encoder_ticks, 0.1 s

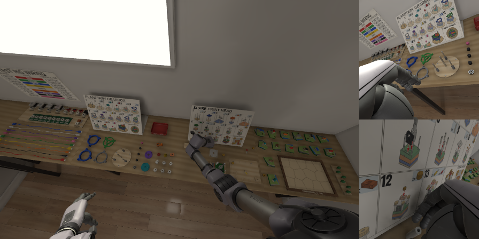R joints 16 0 47 -39 -72 112, 445 -375 32, 0 0 -100, -10 -100 0, 24, tips 15 27 124, 22 66 125, 5 66 125, -11 40 66, -27 38 59. L joints -19 19 133 11 -76 14, 369 320 271, 0 0 -100, -100 0 0, 96, tips 15 12 123, 26 -105 124, 5 -106 125, -16 -106 122, -40 -102 103. Torso joints 762. Base. Head -28 58. Camera 221 -32 961, 47 -25 -85, -47 -88 0
2225,2046,2582,1602,1234,3317,24,15,27,124,22,66,125,5,66,125,-11,40,66,-27,38,59,1831,2267,3566,2173,1182,2202,96,15,12,123,26,-105,124,5,-106,125,-16,-106,122,-40,-102,103,762,0,0,2048,1730,2708

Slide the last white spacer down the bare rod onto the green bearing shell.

2225,2046,2583,1601,1234,3317,21,15,29,124,22,65,125,5,64,125,-12,40,65,-27,38,59,1831,2268,3566,2173,1182,2202,96,15,12,123,26,-105,124,5,-106,125,-16,-106,122,-40,-102,103,762,0,0,2048,1730,2708
